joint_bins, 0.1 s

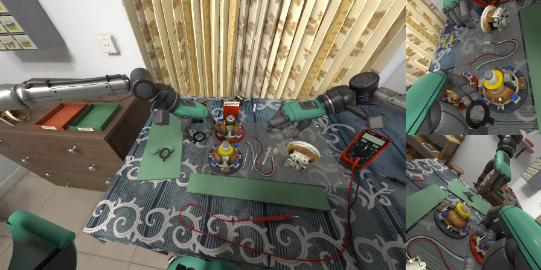R joints 89 38 -84 70 138 -73 -86, 543 -75 106, -9 33 -94, -26 90 34, 22, tips 17 21 106, 17 73 108, 6 44 74, -10 40 66, -22 39 59. L joints 116 70 -110 122 94 -44 -4, 471 159 121, 0 -2 -100, -60 80 -1, 39, tips 15 -20 124, 24 -74 125, 6 -74 125, -10 -42 58, -22 -42 52. Torso joints 180. Base. Head 18 36. Camera 171 27 473, 63 25 -73, 30 -95 -6

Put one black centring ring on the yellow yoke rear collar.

128 128 128 128 128 128 128 59 128 128 128 128 128 128 128 128 128 128 128 128 128 128 128 124 114 131 122 129 129 127 64 128 128 128 128 128 128 128 128 128 128 128 128 128 128 128 128 128 128 128 128 128
